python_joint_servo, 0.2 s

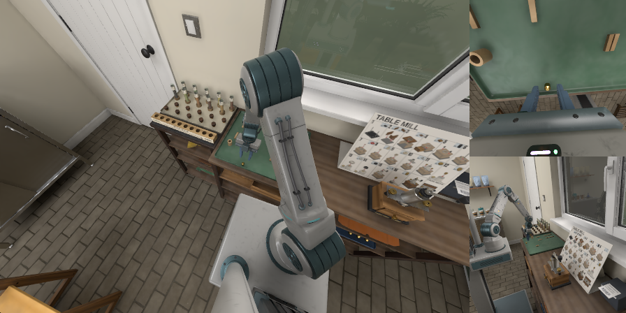R joints -49 42 -17 115 30 39 12, 385 265 56, -21 1 -98, -6 -100 0, 36. Torso joints 539. Base. Camera -14 174 754, 47 18 -87, 35 -94 0
arm.servo_j([-0.857, 0.725, -0.299, 2.006, 0.532, 0.680, 0.213])
arm.gripper.move(0.036)
torso.move(0.539)
base.move(0.000, 0.000, 0.000)

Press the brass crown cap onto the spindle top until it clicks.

arm.servo_j([-0.861, 0.737, -0.273, 2.042, 0.556, 0.628, 0.206])
